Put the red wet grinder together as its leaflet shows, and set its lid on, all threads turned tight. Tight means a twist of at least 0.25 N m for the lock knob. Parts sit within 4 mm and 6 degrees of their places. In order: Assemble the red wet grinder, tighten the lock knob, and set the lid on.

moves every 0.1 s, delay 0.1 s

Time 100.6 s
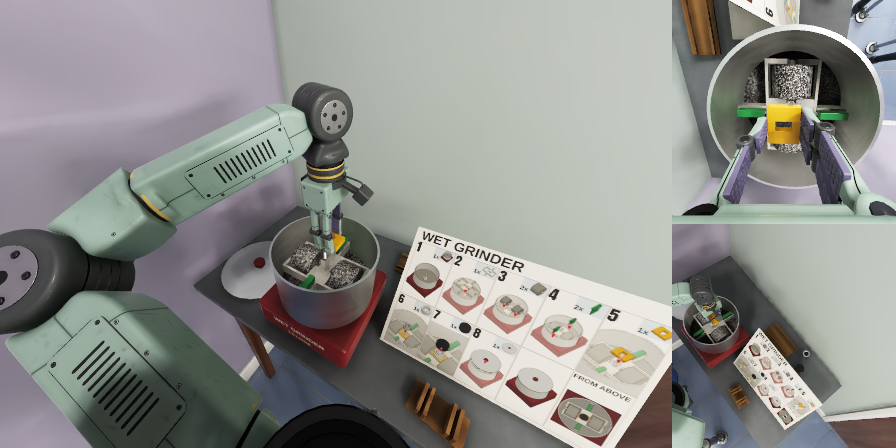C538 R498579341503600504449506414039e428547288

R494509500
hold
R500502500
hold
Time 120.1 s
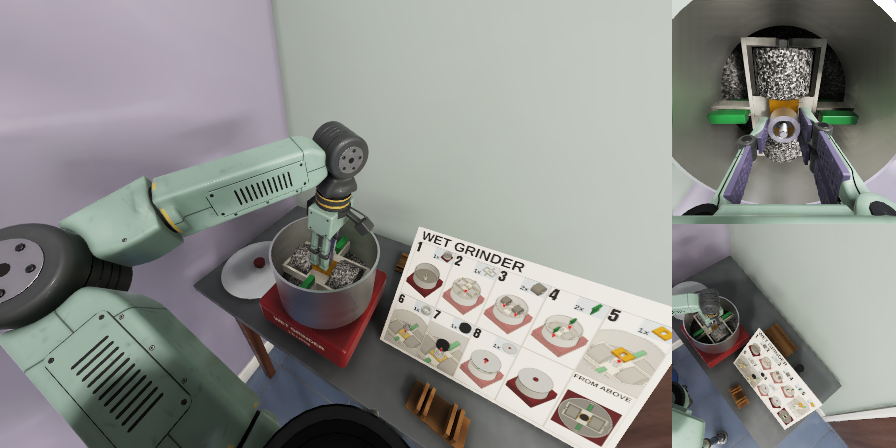C538 R496591340488599506449499414036e428546287

R500504500
R500502500
hold
hold
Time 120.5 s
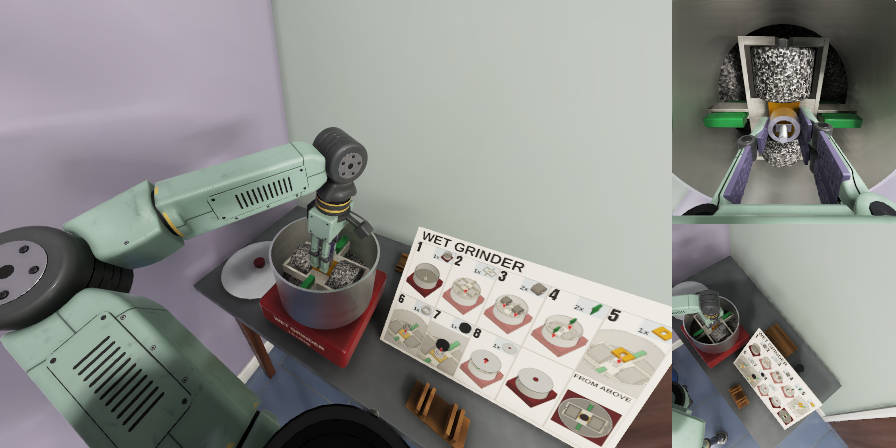C538 R496593340488599506449499414036e428547288

hold
R500499500500500500513
hold
hold
hold
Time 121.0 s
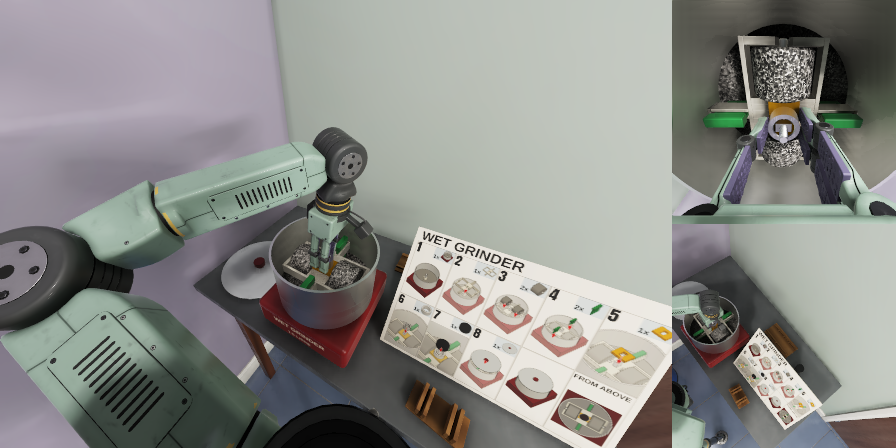C538 R496593340488599506449499414040e428547288

hold
hold
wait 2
R500491500
R501480500500499500500
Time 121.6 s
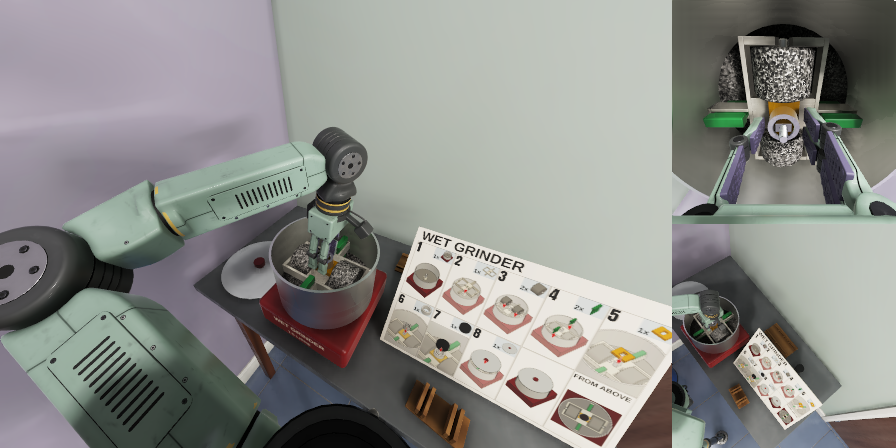C538 R496592340488599506449499414049e428546287

R507471501500495500500
R515469503500491499516
R530469507500486499500
R542472510499483499500
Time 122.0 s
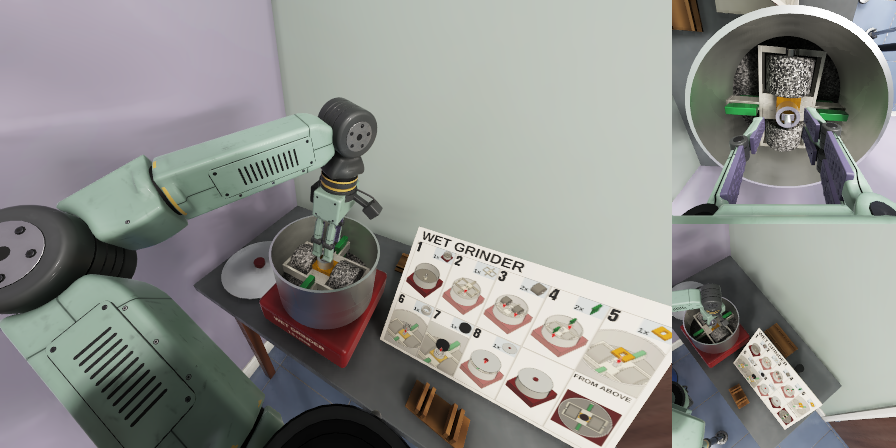C538 R502580341488599505459500409053e435538291

R549477512499482499500e539483535
R552480513500482499500e541491538
R552483515500481498500e543499540
R552485515500481499500e545495533
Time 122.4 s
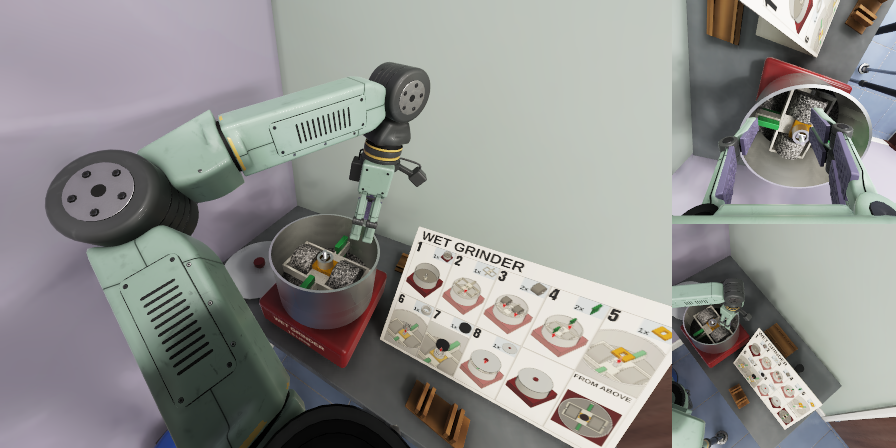C538 R520571346489599502481499402065e447533301

R552488515500482498500e546498531
R553490515501482499500e547500529
R555495514501482498500
R556500512501482498500
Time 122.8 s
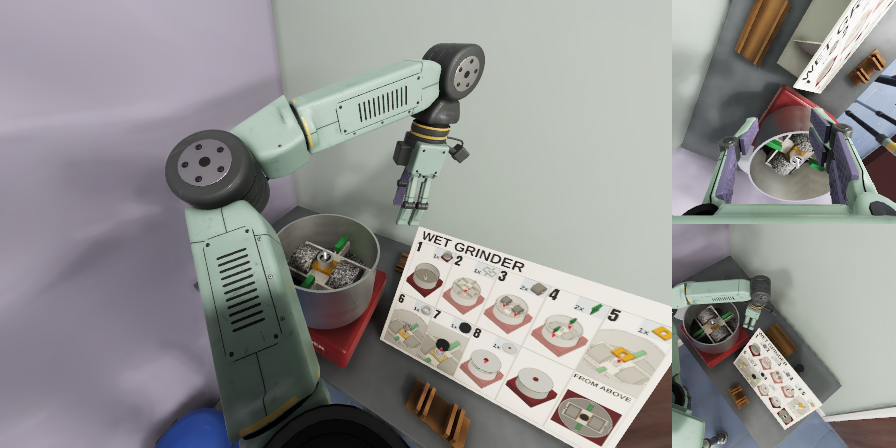C538 R542567352490600498507499400065e466532315

R554505509501482498500
R554510506502481499500e544510517
R552518501502481499500e541516518
R551525498501482498500e537513513
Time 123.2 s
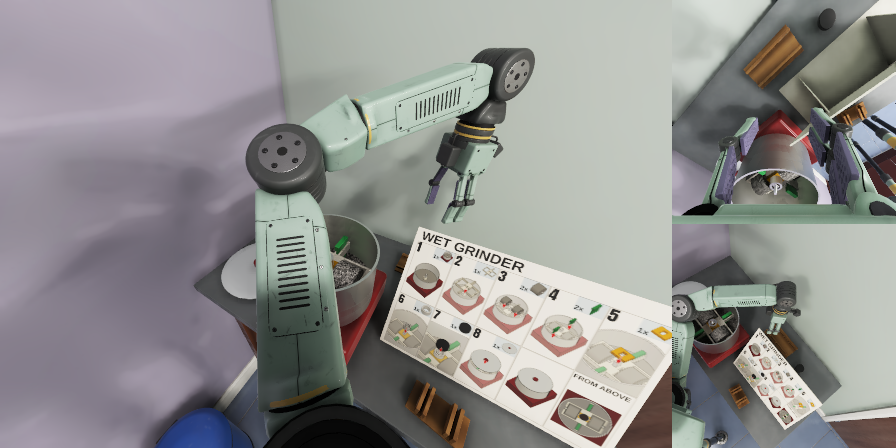C538 R566570355493600497536500407065e491534324

R548529494501482498500e532509508
R546532491502481498500
R542535489502482498500
R540538487501482498500
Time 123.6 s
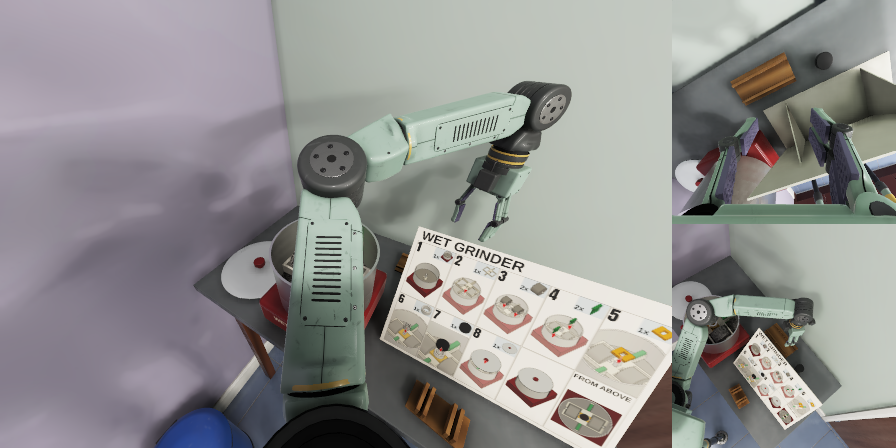C538 R583581352495600497557500418065e501537326

R537540486501482498500
R536542485501481499500e523525509
R533543485502481499500e522527509
R531545485502482498500e521524507
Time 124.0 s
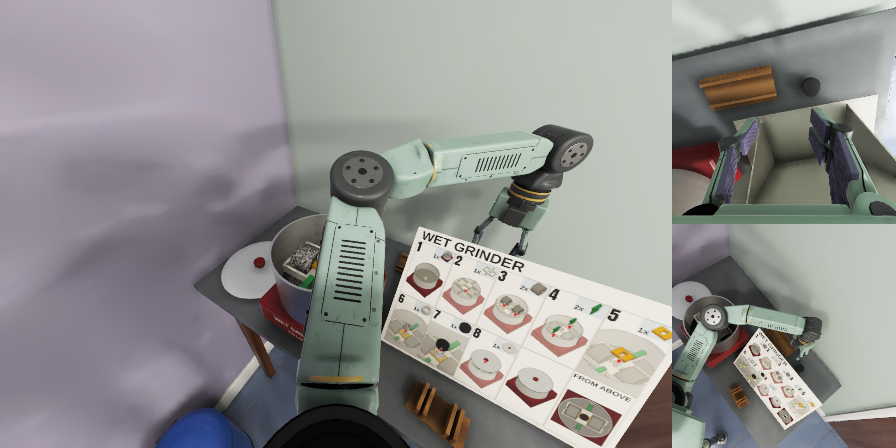C538 R600600346497600497578501438065e514547330

R527544486502483498500
R523542487501483499500
R518539490501485499500
R514536492501487499500
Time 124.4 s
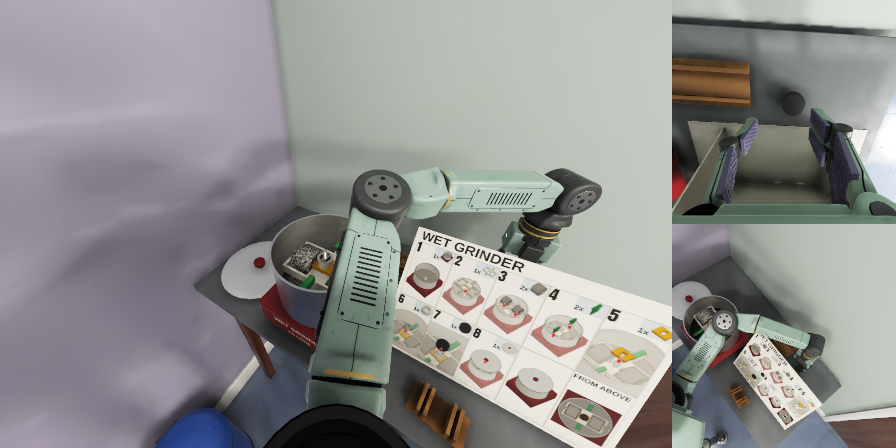C538 R610617341499600499591501458065e521554331

R509530495501490499500
R505525497501492500500
R502518499500495500500
R500511500
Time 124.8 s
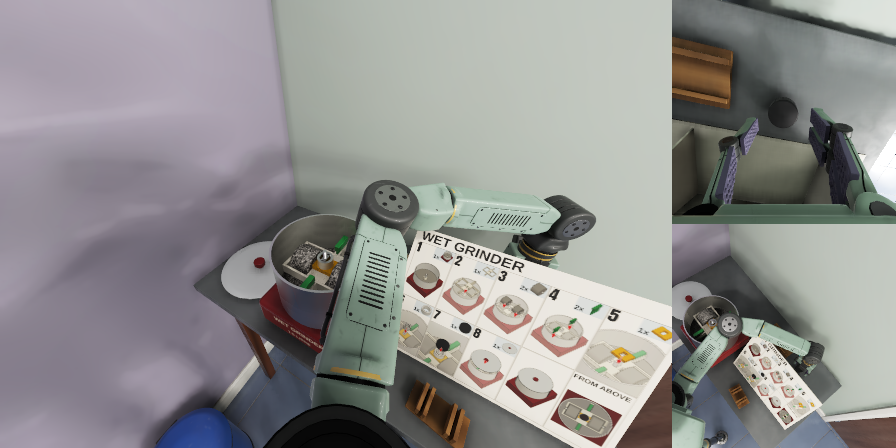C538 R613627339499600500595501468065e524557331

R500505500500499499500
hold
hold
hold
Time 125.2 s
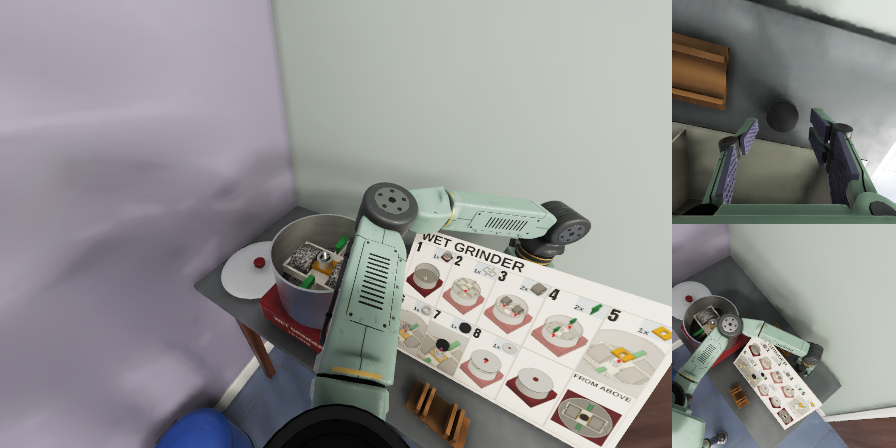C538 R613629339500600500595500470065e524559332

hold
Re501493498
Re503481494
R500500500e506470489
Re508466486
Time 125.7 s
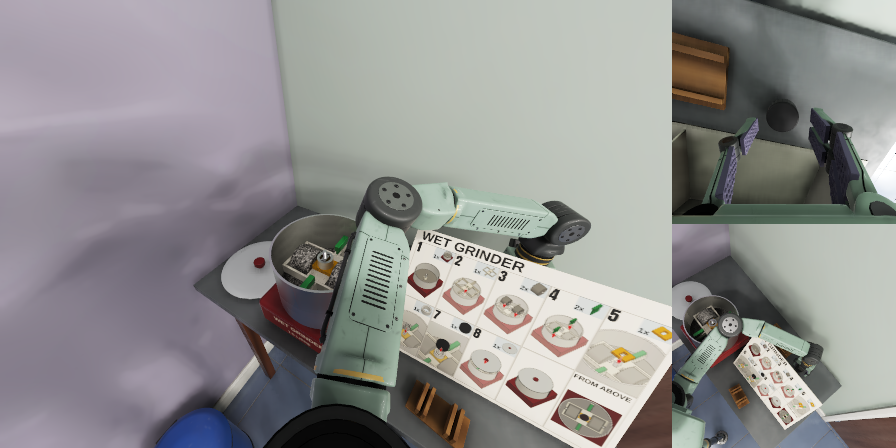C538 R613629339500600500595500470065e525552329

Re509466484
Re511470484
Re511472483
R500500500e509480487
